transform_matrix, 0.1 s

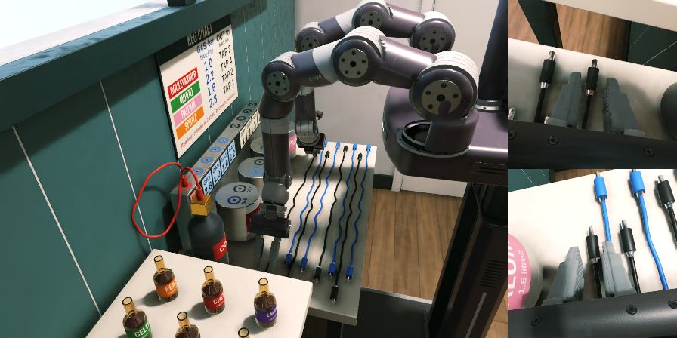R 380 -322 39, -1 -67 -74, -100 1 1, 25. L 394 283 42, 0 67 -74, 100 1 1, 28. Base. Camera 170 891 740, 30 -79 -54, -95 -31 -7
right matrix: -0.004 -1.000 -0.014 0.380 -0.741 0.012 -0.671 -0.322 0.671 0.008 -0.741 0.039; gripper: 0.025
left matrix: -0.015 1.000 0.001 0.394 0.743 0.010 0.669 0.283 0.669 0.011 -0.743 0.042; gripper: 0.028
base: 0.000 0.000 0.000

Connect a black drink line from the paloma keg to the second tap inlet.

right matrix: -0.018 -1.000 -0.012 0.379 -0.740 0.021 -0.672 -0.334 0.672 -0.003 -0.741 0.028
left matrix: -0.016 1.000 -0.003 0.394 0.736 0.014 0.676 0.294 0.676 0.008 -0.737 0.030
